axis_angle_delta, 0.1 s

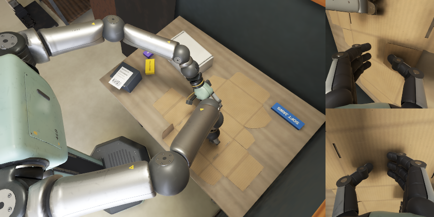R 623 -138 20, 0 0 -100, -39 92 0, 30, tips 0 -24 144, 23 24 145, 0 24 145, -23 24 146. L 694 -24 43, 24 -56 -79, -31 73 -61, 35, tips 0 26 144, 23 -27 146, 0 -26 147, -23 -27 147. Base. Camera 440 -352 967, 4 41 -91, 94 -33 -11

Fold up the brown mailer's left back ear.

right position: -0.2 -0.1 -0.9; rotation: -0.62 0.77 0.13 0.4; gripper: 3.6; thumb: 0.0 -0.4 0.1; index: 0.0 0.2 0.1; middle: 0.0 0.2 0.1; ring: 0.0 0.2 0.1
left position: -0.4 1.3 1.9; rotation: -0.88 -0.14 0.45 0.1; gripper: 3.8; thumb: 0.0 0.3 0.1; index: 0.0 0.0 0.0; middle: 0.0 0.0 0.0; ring: 0.0 0.0 0.0
base: 0.0 0.0 0.0
